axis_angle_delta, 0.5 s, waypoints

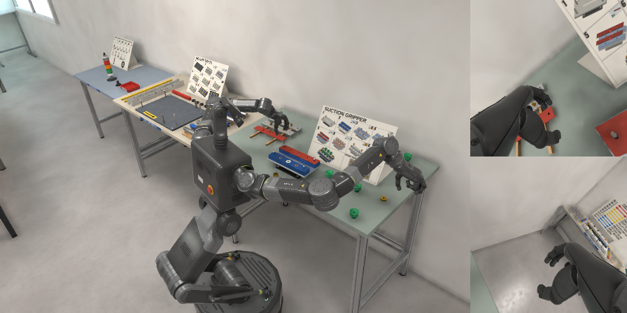R 523 -608 1071, -1 0 -100, 60 -80 0, 46, tips 15 16 124, 23 77 125, 6 78 126, -10 40 66, -22 39 60. L 533 226 970, 0 1 -100, -98 -17 0, 53, tips 15 -13 124, 24 -81 125, 6 -81 126, -10 -40 66, -22 -39 60. Base. Camera -577 -1288 2066, 39 74 -55, 85 -52 -11

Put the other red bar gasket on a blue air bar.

right position: 0.0 0.1 0.1; rotation: -0.61 -0.79 -0.05 0.1; gripper: 4.7; thumb: 0.0 0.0 0.0; ring: 0.0 0.0 -0.1; little: 0.0 0.0 0.0
left position: 3.0 16.6 -5.5; rotation: -0.67 -0.08 0.74 0.6; gripper: 5.3; thumb: 0.0 0.0 0.0; index: 0.0 0.0 0.0; middle: 0.0 0.0 0.0; ring: 0.0 0.0 0.0; little: 0.0 0.0 0.0
base: 0.0 0.0 0.0
